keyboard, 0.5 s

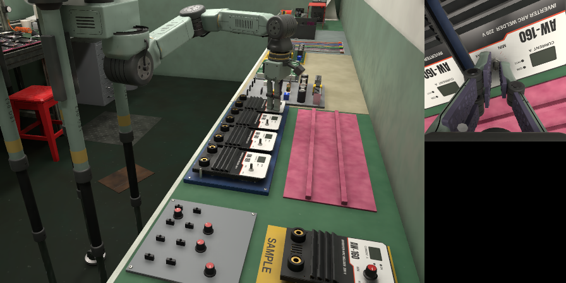R 206 411 1088, 0 100 0, 61 0 79, 10. Base. Camera 1264, 0 45 89, 100 0 0

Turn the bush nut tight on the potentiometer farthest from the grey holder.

> a1 s2 e15 x3
